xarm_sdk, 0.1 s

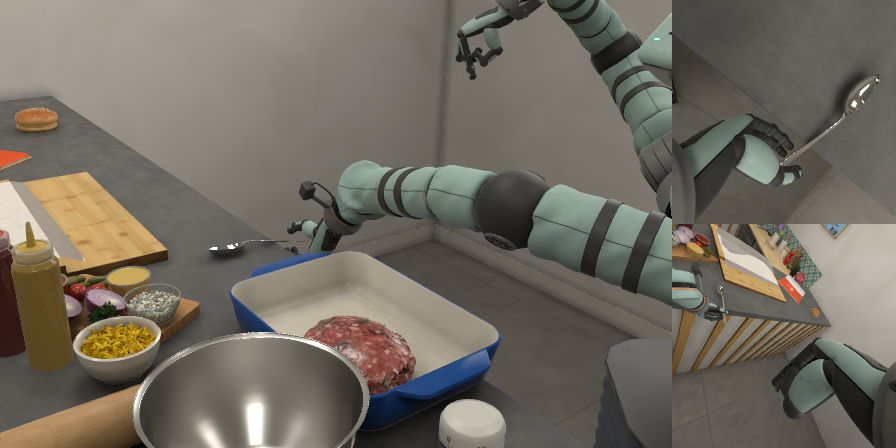R 439 -333 262, 0 0 -100, 97 -23 0, 0, tips 18 37 67, 15 40 104, 5 37 63. L 723 -168 -2, 75 -63 -20, 3 -27 96, 22, tips 13 -22 104, 20 -56 105, 5 -56 105. Camera 473 886 479, 15 -91 -38, -99 -17 1
right.set_servo_cartesian([439.3, -333.1, 261.6, 179.9, -0.1, 76.9])
right.set_gripper_position(0)
right.move_thumb(18.1, 37.4, 67.2)
right.move_index(14.5, 39.8, 104.5)
right.move_middle(5.2, 36.5, 62.6)
left.set_servo_cartesian([722.5, -167.8, -2.0, 102.0, -10.3, 47.4])
left.set_gripper_position(227)
left.move_thumb(12.7, -22.3, 104.1)
left.move_index(19.9, -56.3, 105.0)
left.move_middle(5.3, -56.5, 104.9)

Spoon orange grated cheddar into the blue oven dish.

right.set_servo_cartesian([439.3, -333.0, 261.6, 179.9, 0.0, 76.9])
right.move_thumb(18.7, 37.4, 67.5)
right.move_index(13.6, 40.3, 104.7)
right.move_middle(4.8, 36.9, 62.0)
left.set_servo_cartesian([724.7, -169.4, -2.8, 101.9, -10.4, 47.4])
left.set_gripper_position(228)
left.move_thumb(12.8, -21.9, 104.0)
left.move_index(19.9, -56.4, 105.0)
left.move_middle(5.2, -56.5, 105.0)
